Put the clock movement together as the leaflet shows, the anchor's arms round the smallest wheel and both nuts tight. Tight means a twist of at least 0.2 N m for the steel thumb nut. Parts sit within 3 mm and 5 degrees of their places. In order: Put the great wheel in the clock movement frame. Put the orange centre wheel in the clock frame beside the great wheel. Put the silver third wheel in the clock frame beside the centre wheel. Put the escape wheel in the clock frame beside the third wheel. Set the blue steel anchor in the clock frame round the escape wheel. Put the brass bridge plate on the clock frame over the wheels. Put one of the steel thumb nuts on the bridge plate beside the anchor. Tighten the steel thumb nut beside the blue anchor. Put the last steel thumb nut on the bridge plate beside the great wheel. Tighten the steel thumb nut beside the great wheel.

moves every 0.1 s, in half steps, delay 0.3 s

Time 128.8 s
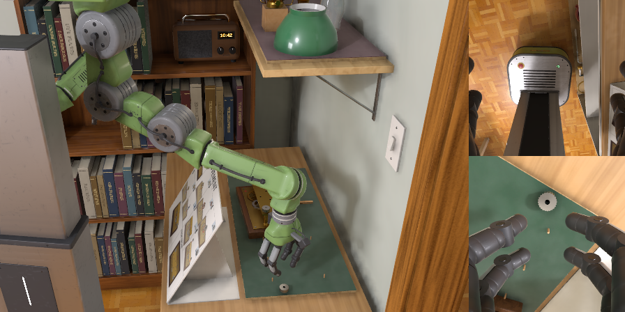C531 R532733495500600501422500438034t518475646i518525647m482525646r482475647e464642517 L401687627500600500599500489126t518574647i518426647m482426647r482574647e356653571

R497510500
hold
hold
hold
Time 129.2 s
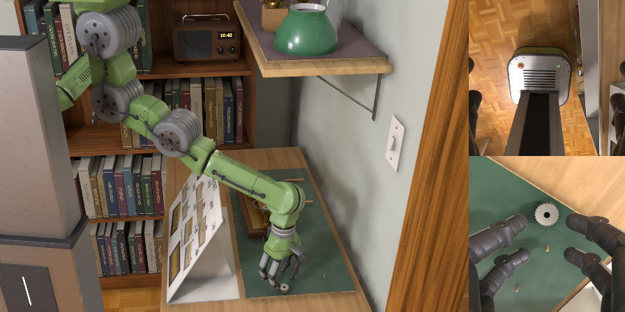C531 R532740495500600500422500437034t518475646i518525647m482525646r482475647e466644517 L401687627500600500599500489126t518574647i518426647m482426647r482574647e356653571

R499506498
R496512498
R496516498
R497516500
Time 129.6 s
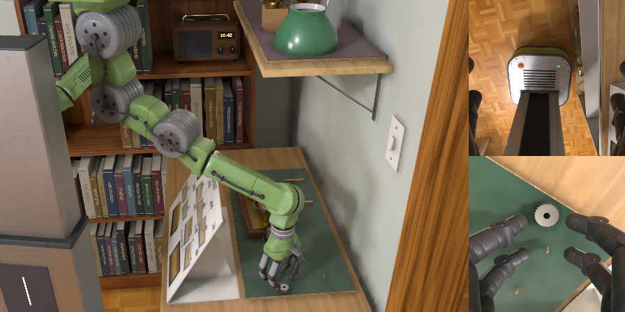C531 R532741495500600500422500438034t518475646i518525647m482525646r482475647e466644517 L401687627500600500599500489126t518574647i518426647m482426647r482574647e356653571

R499512498
R497510500
R497506500
hold
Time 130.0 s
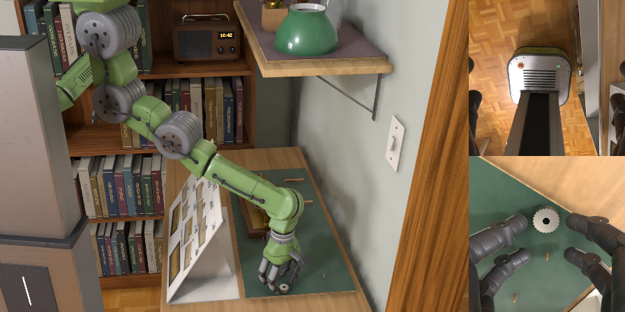C531 R531745495500600500422500438034t518475646i518525647m482525646r482475647e467645516 L401687627500600500599500489126t518574647i518426647m482426647r482574647e356653571

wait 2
Rt500505500i500495500m500495500r500505500
Rt500510500
Rt500505500i500495500r500505500
Rt500505500i500495500m500495500r500505500
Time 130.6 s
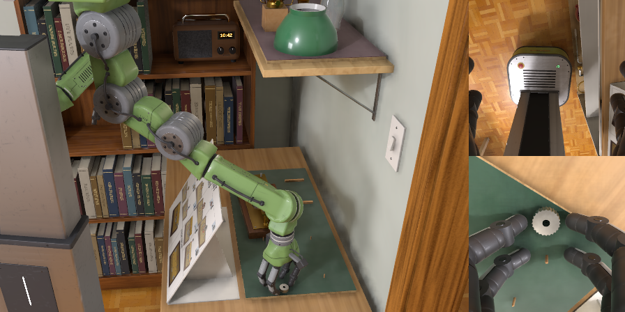C531 R531746496500600500422500438034t518475646i518525647m482525646r482475647e467645516 L401687627500600500599500489126t518574647i518426647m482426647r482574647e356653571

Rt500499500i500499500m500495500r500505500
Rt500501500i500498499m500498500r500502500
Rt500510496i500485494m500488495r500513495
Rt500519492i500473488m500477489r500524489
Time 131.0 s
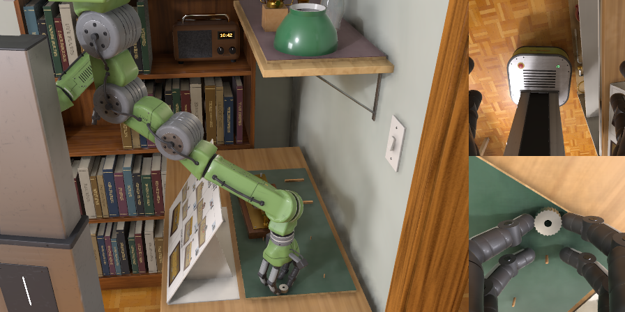C531 R531746496500600500422500438022t518482647i518520647m482519646r482481647e467645516 L401687627500600500599500489126t518574647i518426647m482426647r482574647e356653571

R499492498t500522489i500469485m500473486r500527485
R499482498t500520491i500472487m500484492r500516491
R497460500t500519492i500473489m500487494r500513494
R497436500t500517493i500475490m500489495r500511495
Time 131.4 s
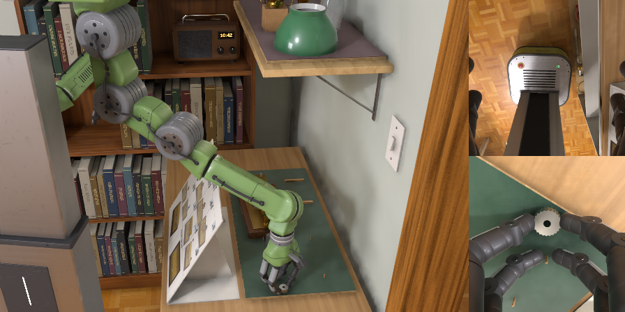C531 R531746496500600500422500438019t518483646i518518646m482506642r482495642e467645517 L401687627500600500599500489126t518574647i518426647m482426647r482574647e356653571

R498420504500496500500i500476491m500490496r500510496
R497416515500490500500t500515494i500477490m500491496r500509496
R497422538501476502500t500514495i500478492m500493497r500507497
R498436565501460502500t500513495i500480492m500494497r500506497
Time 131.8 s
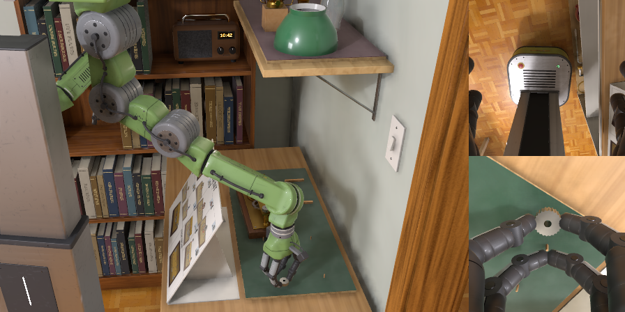C531 R531736496501600500422500437018t518484646i518518646m482506642r482495642e462642518 L401687627500600500599500489126t518574647i518426647m482426647r482574647e356653571

R499456587501446502500t500512496i500481493m500495498r500505498
R500474604501438502500t500511496i500483494m500497499r500504499e492484532
R499486610501432502500i500484494m500498499r500503499e496486531
R497492611501430502500t500510496i500486495m500499499r500502499e498492530
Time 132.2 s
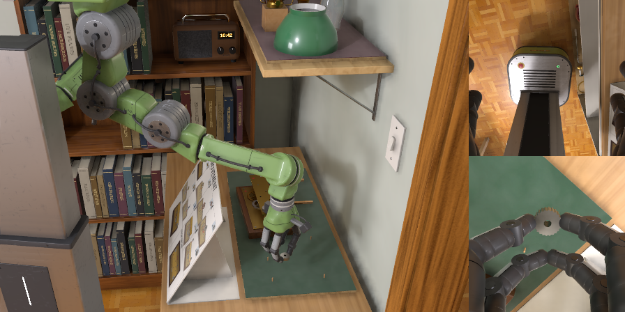C531 R531721506501600500437500422019t518484646i518518647m482506642r482494642e457638523 L401687627500600500599500489126t518574647i518426647m482426647r482574647e356653571

R495494611501430502500t500509497i500487496m500499500r500501500e501494530
R496494612502430499500i500488496m500500501r500500499e502492529
R493494612502430499500
R489496610503430500500t500508497r500499500
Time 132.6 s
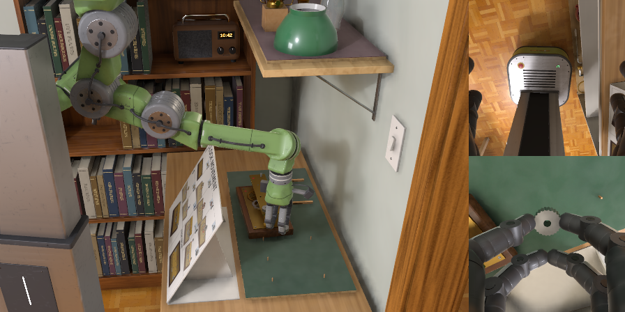C531 R531718529500600499482499402019t518483647i518518647m482507643r482494643e456636530 L401687627500600500599500489126t518574647i518426647m482426647r482574647e356652571

R487494611503430500500i500489496m500500499
R485496611503430500500m500501500r500499501
R482496610502430499500
R479498610502430499500e509508538
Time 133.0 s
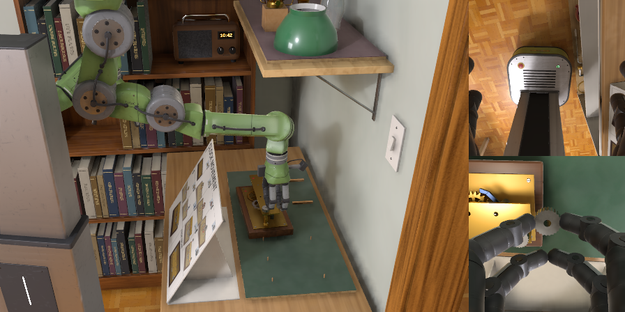C531 R530717553500600499533499406019t518483647i518519647m482508644r482493643e457635537 L401687627500600500599500489126t518574647i518426647m482426647r482574647e356652571

R479498610503432500500
R478498608503432500500
R479500597503438500500e516502543
R484504581501450502500e515506539
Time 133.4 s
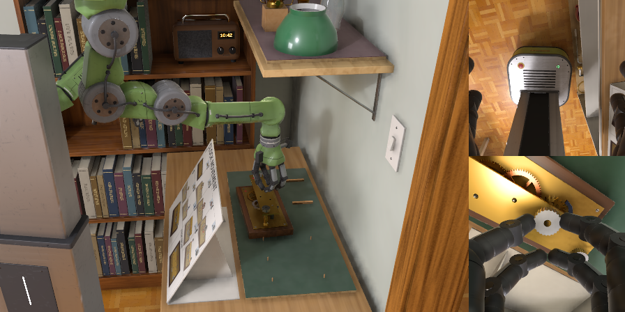C531 R526717577500600499576499435020t518483647i518519647m482508644r482492644e459635545 L401688627500600500599500489126t518574647i518426647m482426647r482574647e356653571

R488508560502464499500
R491512537502478499500
R493512518503488500500
R496508505
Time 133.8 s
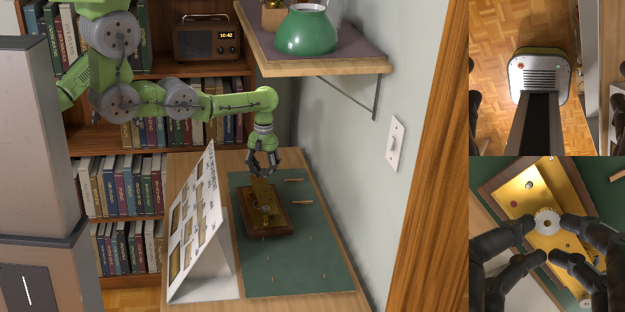C531 R523718597500600499596500471020t518483647i518519647m482508644r482492644e462636554 L401688627500600500599500489126t518574647i518426647m482426647r482574647e356653571

R499504498
hold
R499498498
hold
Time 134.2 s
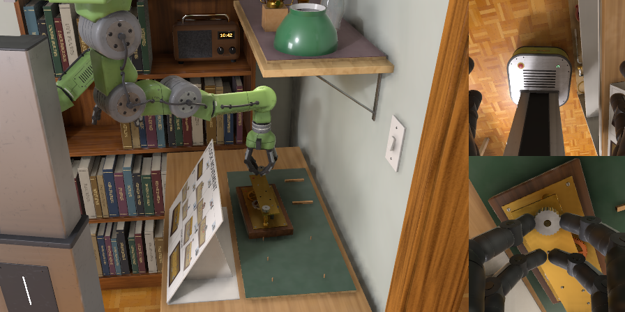C531 R522721601500600500598500479020t518483647i518519647m482508644r482492644e463636555 L401687627500600500599500489126t518574647i518426647m482426647r482574647e356653571

hold
R496500498
R496504498
R496506498
R498504497
R498502497
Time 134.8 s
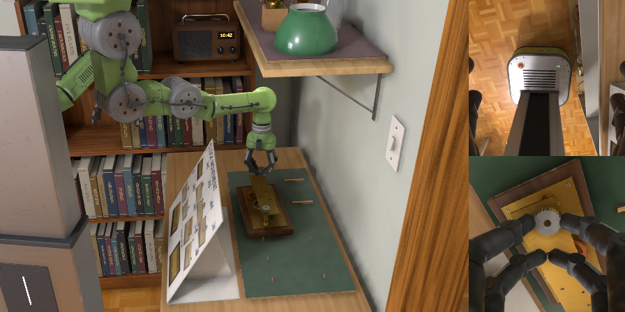C531 R522722601500600500598500479020t518483647i518519647m482508644r482492644e463636555 L401687627500600500599500489126t518574647i518426647m482426647r482574647e356653571

R498502497
hold
hold
hold
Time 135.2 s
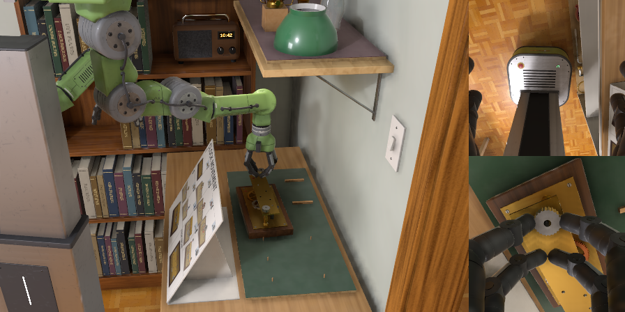C531 R522723601500600500598500479020t518483647i518519647m482508644r482492644e463637555 L401687627500600500599500489126t518574647i518426647m482426647r482574647e356653571

R499502498
R499504498
R499504498
R496504498500504500500
R493502501500528500500
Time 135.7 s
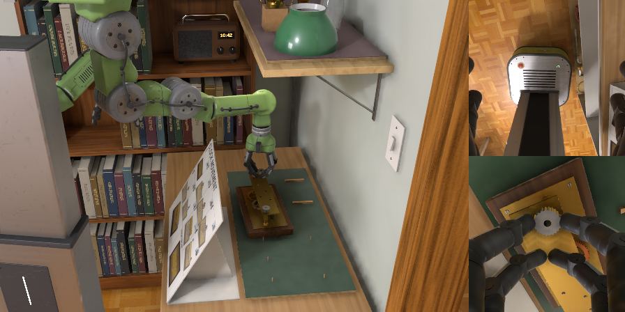C531 R522724601500600500598500479020t518483647i518519647m482508644r482492644e463637555 L401687627500600500599500489126t518574647i518426647m482426647r482574647e356653571

R490498503500556500500
R486498505500584500500
R486498508500604500500
R487498513500612500500
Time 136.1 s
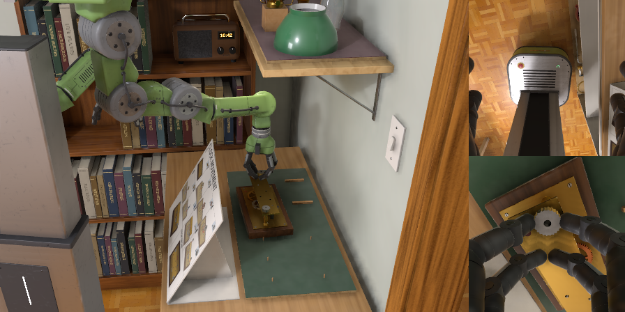C531 R521725601500600500594500465020t518483647i518519647m482508644r482492644e463638555 L401687627500600500599500489126t518574647i518426647m482426647r482574647e356653571

R491498515500614500500
R494498515500614500500
R497498515500614500500m500499499r500501499
R501496514500614500500e508498514
